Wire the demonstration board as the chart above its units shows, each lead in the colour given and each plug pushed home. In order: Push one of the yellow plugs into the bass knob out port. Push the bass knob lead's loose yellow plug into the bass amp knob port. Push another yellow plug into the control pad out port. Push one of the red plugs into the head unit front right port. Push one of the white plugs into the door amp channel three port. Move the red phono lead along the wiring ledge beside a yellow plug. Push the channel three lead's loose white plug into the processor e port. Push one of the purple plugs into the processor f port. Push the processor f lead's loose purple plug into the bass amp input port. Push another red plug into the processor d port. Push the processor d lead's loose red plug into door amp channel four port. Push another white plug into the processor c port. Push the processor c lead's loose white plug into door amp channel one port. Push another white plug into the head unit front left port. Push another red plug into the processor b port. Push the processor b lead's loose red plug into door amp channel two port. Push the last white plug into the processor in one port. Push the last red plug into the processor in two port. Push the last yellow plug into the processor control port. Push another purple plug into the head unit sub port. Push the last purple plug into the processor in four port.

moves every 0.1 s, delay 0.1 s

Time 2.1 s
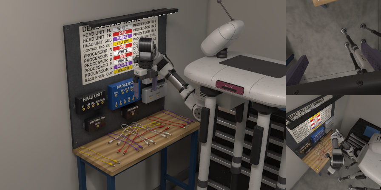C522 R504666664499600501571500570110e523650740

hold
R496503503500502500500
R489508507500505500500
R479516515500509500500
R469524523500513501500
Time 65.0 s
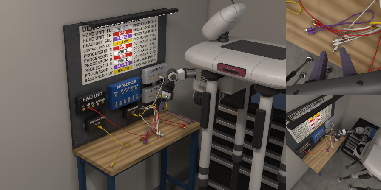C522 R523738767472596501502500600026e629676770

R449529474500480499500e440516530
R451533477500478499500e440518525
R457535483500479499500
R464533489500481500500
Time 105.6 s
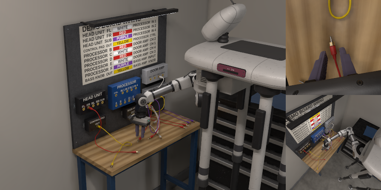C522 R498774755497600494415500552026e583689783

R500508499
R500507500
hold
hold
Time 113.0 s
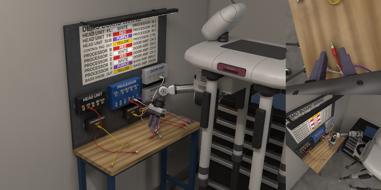C522 R515763764470591470429500570026e622698773

hold
R500500500
hold
hold
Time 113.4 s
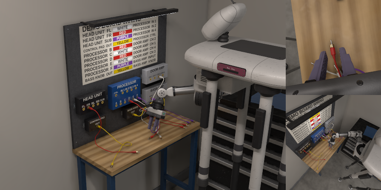C522 R515766764473591468424500565026e620700773

R500503500
R500507499
R500512497
R500515497
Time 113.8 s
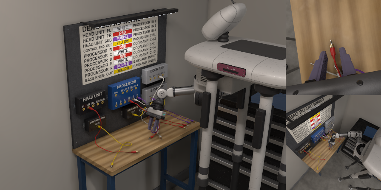C522 R515768764473591468424500565026e620700773

R500515497501501500500
R501514497
R500512498
R500510499
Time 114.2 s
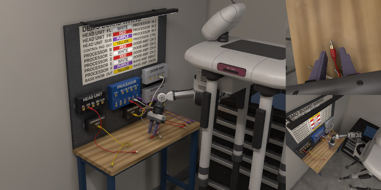C522 R515774762472591469425500566026e620704772

R500509500
R500509500
R500508500
R500506500
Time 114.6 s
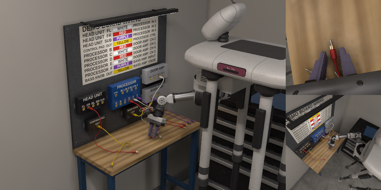C522 R515778762472591469425500566026e619706772

R500504500
hold
hold
R500503500500500500474
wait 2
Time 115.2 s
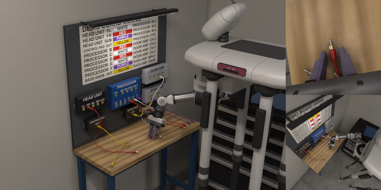C522 R515779762472591469425500566026e619707771

hold
hold
hold
R500497500e499494502
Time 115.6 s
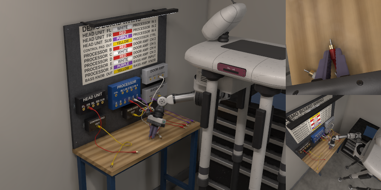C522 R515779762472591468425500566011e619707771

R500486500
R493471496
R482460490
R468459482
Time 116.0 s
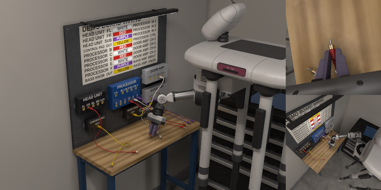C522 R514773762472591469425499566011e619703772

R456464477e458486518
R449469472e448487518
R447471469500501500500e443488515
R450471465499505500500e447487511
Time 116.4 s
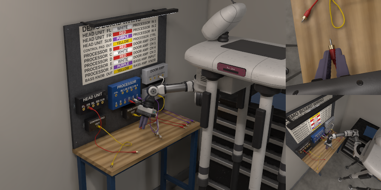C522 R497757753473591469425500566011e603697780

R456469461499509501500e453485507
R470466457500516501500
R487462454500524501500
R509460467499530502500
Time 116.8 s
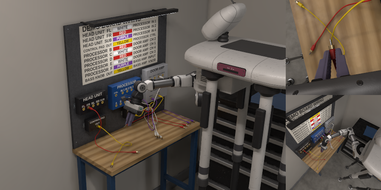C522 R479744737469591473434500575011e583690783

R531461491498532502500
R545465516498530502500
R550471533499526501500e570484490
R550477542499522501500e574487482
